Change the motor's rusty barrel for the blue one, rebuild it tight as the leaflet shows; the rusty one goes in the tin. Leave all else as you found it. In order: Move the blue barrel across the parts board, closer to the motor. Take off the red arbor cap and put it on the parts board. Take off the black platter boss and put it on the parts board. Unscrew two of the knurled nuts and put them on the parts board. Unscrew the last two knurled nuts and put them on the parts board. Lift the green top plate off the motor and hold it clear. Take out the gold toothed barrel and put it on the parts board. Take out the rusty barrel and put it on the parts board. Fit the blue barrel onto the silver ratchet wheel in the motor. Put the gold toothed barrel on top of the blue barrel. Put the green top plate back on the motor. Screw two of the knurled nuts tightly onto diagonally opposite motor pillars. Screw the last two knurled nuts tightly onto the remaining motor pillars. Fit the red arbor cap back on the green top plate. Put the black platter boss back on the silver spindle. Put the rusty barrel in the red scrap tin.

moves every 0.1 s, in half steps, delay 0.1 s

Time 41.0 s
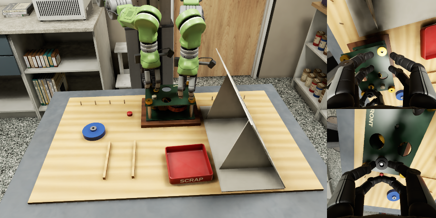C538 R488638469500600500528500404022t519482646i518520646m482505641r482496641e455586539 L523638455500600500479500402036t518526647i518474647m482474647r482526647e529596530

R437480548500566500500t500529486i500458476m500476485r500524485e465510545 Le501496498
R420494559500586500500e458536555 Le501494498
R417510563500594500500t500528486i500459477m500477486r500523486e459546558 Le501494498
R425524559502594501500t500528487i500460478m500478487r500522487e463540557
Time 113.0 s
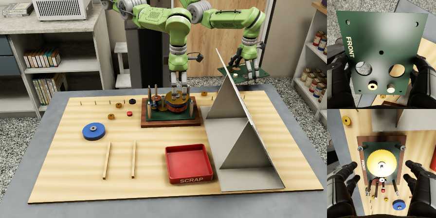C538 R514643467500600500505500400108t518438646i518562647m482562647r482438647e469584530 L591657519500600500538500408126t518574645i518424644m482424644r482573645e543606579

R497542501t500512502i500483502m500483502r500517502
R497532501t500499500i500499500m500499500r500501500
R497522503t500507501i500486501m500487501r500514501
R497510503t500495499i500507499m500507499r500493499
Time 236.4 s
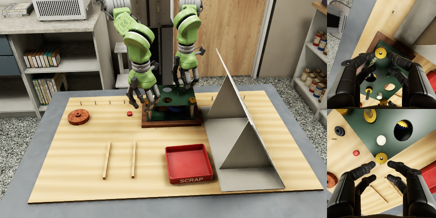C538 R484644445500600501586500448026t518479647i518521647m482520646r482479647e457579519 L522644477500600501554501416025t518520646i518479646m482479646r482521646e530591555

hold
hold
hold
hold
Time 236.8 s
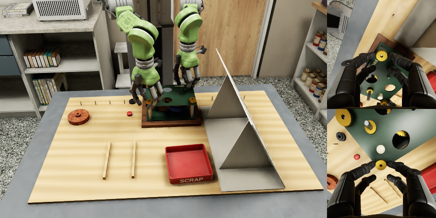C538 R486644448500600500586500448026t518479647i518521647m482520646r482479647e458580520 L523644478500600500554500416026t518521647i518479646m482479646r482521646e530590555

hold
R491496489498500499500 L487498487i500501500
R484496473 L482498473
R493498472 L515498488
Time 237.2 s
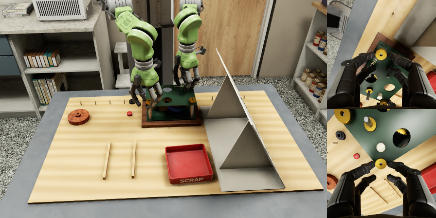C538 R485644447500600500586500448026t518479647i518521647m482520646r482479647e458580519 L522644477500600500554500416027t518521647i518478646m482479646r482521646e530590553

R512500485 L551500518
R533498522e513508511 L540500543
R543496555e512522538 L504498550i500512498
R517498563e497528546 L460496524
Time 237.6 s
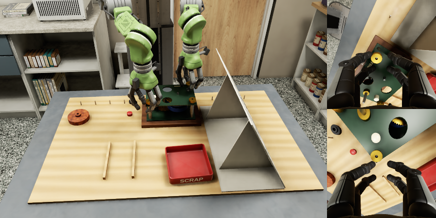C538 R486644444500600500586500448027t518478647i518521647m482520646r482479647e459579517 L526644478500600501555501416031t518521647i518474648m482479646r482521646e532591555

R483498545t502508498 L443498487i500502500
R453502496 L464500458t500496499i500499500
R449504453t500501500 L497502453t499491498
R482502443 L538500481
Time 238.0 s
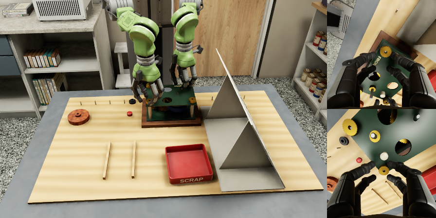C538 R486644453500600499586500449026t519479646i518521647m482520646r482479647e457583523 L520644479500600500555500416030t519527648i518480647m482479646r482521646e529589553

R521500463t500499500 L555500517t500499500
R549494512 L538498536t500501500i500505499
R552492552 L509496535i500513497
R523496550 L486496516i500512497
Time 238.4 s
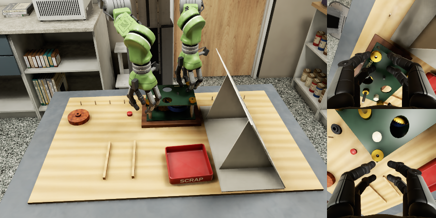C538 R485645444500600501586500448027t519479647i518521647m482520646r482479647e459579517 L525644477500600501555501416033t518520646i518471648m482479646r482521646e531589555

R493498527t501508499 L479498499i500506499
R474500495 L484500490i500500501
R477502480t500501500 L490502492i500498501
R487500483
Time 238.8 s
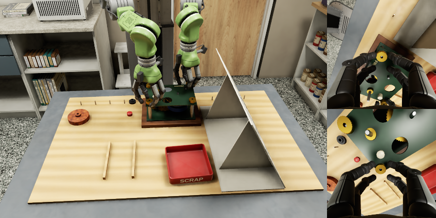C538 R487644450500600499586500449026t519479647i518521647m482520646r482479647e458582522 L523644479500600500555500416024t518521646i518481646m482479646r482521646e530589555

hold
hold
R502496507
hold
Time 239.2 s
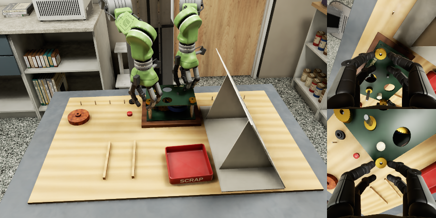C538 R485644447500600500586500448026t519479647i518521647m482520646r482479647e457581520 L522644478500600501554500416027t518521646i518478647m482479646r482521646e530589555

hold
hold
hold
hold
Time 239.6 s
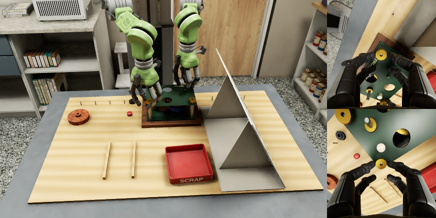C538 R485644448500600500586500448026t519479647i518521647m482520646r482479647e458581520 L523644478500600500554500416026t518521646i518479647m482479646r482521646e530589554

hold
R499498502
hold
hold
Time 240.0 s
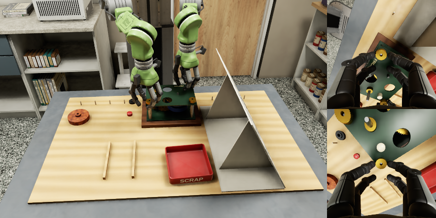C538 R485644448500600500586500448026t519479647i518521647m482520646r482479647e458581520 L523644478500600501554500416027t518521646i518479647m482479646r482521646e530589555

hold
L501500504
L502500505
L502500505
hold
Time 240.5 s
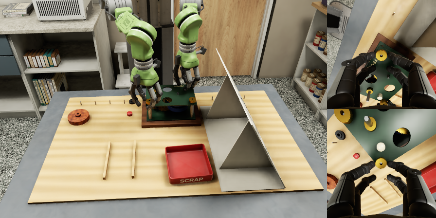C538 R485644447500600500586500448026t519479647i518521647m482520646r482479647e458581520 L523644478500600500554500416026t518521646i518479647m482479646r482521646e530589555

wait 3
Rt500505500i500495500m500496500r500505500 Lt500495500i500505500m500505500r500496500
R501500504
Rt499500500i500495500m500496500r500505500 Li500501500r500496500
Rt500499499i500500499m500496500r500505500 Lt500501500m500505500r500496500
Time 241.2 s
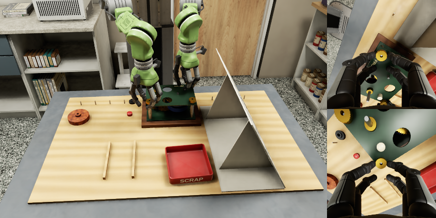C538 R485644448500600500586500448023t519481647i518519647m482518646r482482647e457581520 L523644478500600500554500416023t518519647i518480647m482482646r482518646e530589555

Ri500500499m500496500r500504500 Li500500499m500504500r500496500
R499500504500504500500t500507498i500492497m500495498r500506498 L499500502500504500500t500495498i500508497m500505498r500495498
R496498505500526500500t500517495i500478492m500483492r500518492 L498498506500526500500t500485494i500522491m500517492r500483492
R493498508500548500500t500525490i500467484m500472485r500528484 L497498509498548499500t500477490i500533484m500527485r500473485
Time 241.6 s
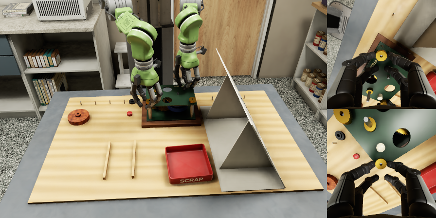C538 R485644448500600500585500447023t519480646i518519646m482514646r482487646e458581520 L523644478500600501553501416023t518519647i518480647m482487646r482514646e530589555

R492498510500560500500t500526487i500465481m500474484r500526483 L496498511498560499500t500475488i500536481m500527484r500473484
R492498510500564500500t500519492i500473488m500485493r500514492 L495498513500566500500r500478487
R494498511500566500500t501515494i500478491m500491496r500509496e496506505 L496498511502566501500t499475488m500522487e500504500
R496498511500562500500t501517493i500475489m500488494r500512494 L498498512500562500500i500534482
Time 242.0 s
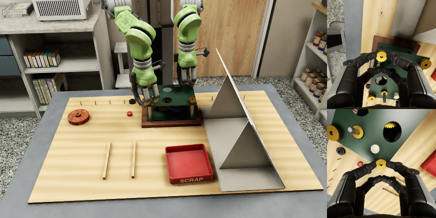C538 R484644449500600500558500418019t517482646i518517646m482506642r482495642e457580522 L522644480500600500516500401018t519517646i518482646m482495642r482505642e530592557

R497498509500556500500t501520491i500471486m500484491r500516491 L501498511500556500500
R497498508500548500500t501523490i500468484m500481489r500519489e499502504 L499498510500546500500e501502498
R498498506498530499500t501525488i500466482m500478487r500522487e499504502 L494498506500528500500
L492498506
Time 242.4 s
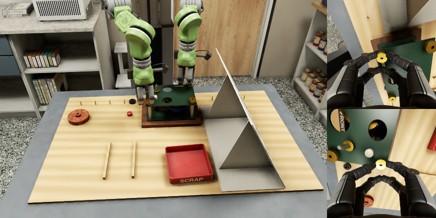C538 R483644451500600500521500402019t517482647i518517646m482505642r482495642e456581523 L523644482501600500476500403016t519516646i518484646m482495642r482505642e530593558

hold
R499498502501502498500i499466482
hold
hold
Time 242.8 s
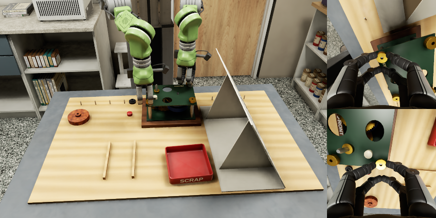C538 R483644451500600500516500401019t517482647i518517646m482505642r482495642e456581524 L524644482501600500471500404016t520516646i518484646m482495642r482505642e530593558

R497498503500500500500 L497498503500500500500
Ri499466482 Li501532483
Ri499466482 Li501532483
Ri498466482 Lt499476488i501530484
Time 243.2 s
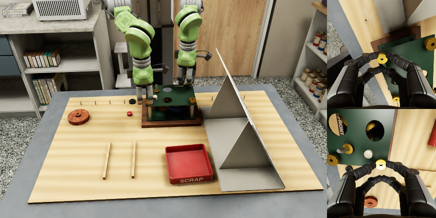C538 R483644451500600500516500401019t517482646i518517646m482505642r482495642e456581524 L524645482501600500471501404014t519515646i518486645m482495642r482505642e531593558

Ri498466482 Li502530484
Rt502517493i499477490m500486493r500515492 Lt500484493i501520491m500515492r500485493
Rt500504499i500494499m500497499r500503499 Lt500496499i500505499m500503499r500497499
Rt500499500i500501500m500502500r500498500 Lt500501500i500499500m500498500r500502500
Rt500499500i500501500m500503500r500497500 Lt500501500i500499500m500497500r500503500
Rt500498499i500501499m500503499r500497499 Lt500501499i500499499m500497499r500503499
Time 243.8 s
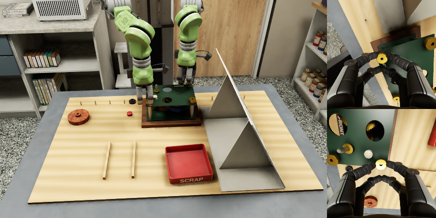C538 R483644451500600500516500401022t516481647i518518647m482507643r482494643e456581524 L524644482501600500470500405017t519517647i518484646m482494643r482507643e531593558

Rt500498500i500501500m500503500r500497500 Lt500501499i500499499m500497500r500503500
Rt501493500i500506500m500511502r500489502 Lt499506500i500494500m500489502r500510502
Rt501495500i500507500m500513503r500486503 Lt499511500i500489500m500483503r500516503
Rt501498500i500505500m500513503r500487503 Lt499511500i500488500m500484503r500515503
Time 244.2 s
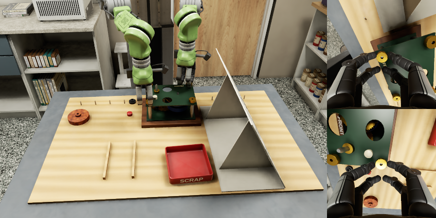C538 R483644451500600500516500401028t517477647i518521647m482511643r482489643e456581524 L523644482501600500471501404024t519521646i518481646m482489643r482511643e530593558

Rt501501500i500502500r500491502 Lt500504500i500494500m500489502r500511502
Rt501501500 Li500499501r500506502
Ri500499500m500502501 Lm500497501
R499494502 L499494502
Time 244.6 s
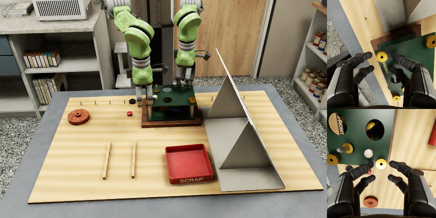C538 R483644451500600500516500401035t518475647i518526647m482523646r482476646e456581524 L523644482501600500471501404042t518529646i518471646m482474646r482526646e530593558

R499484502m500501501 L497482503499500502500
R497472503 L496470505499496502500
R489460509 L502464511500480500500
R471460517500502500500e484498516 L513466517500458500500e506486508
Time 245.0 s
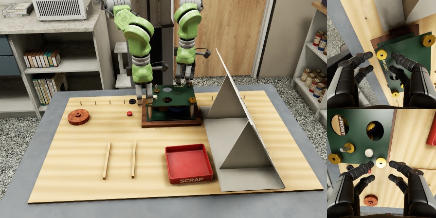C538 R483641451500600500516500401034t518475647i518525647m482525647r482475646e456580524 L523641482500600500472500404040t519528646i518472647m482472646r482528647e530591558

R442480533 L527480526500430500500e509502518
R421508545500502500500 L537494534500408500500e512512525
R421538545e476518528 L543502536500398500500e512518525
R435562537 L549508536500396500500e514516526
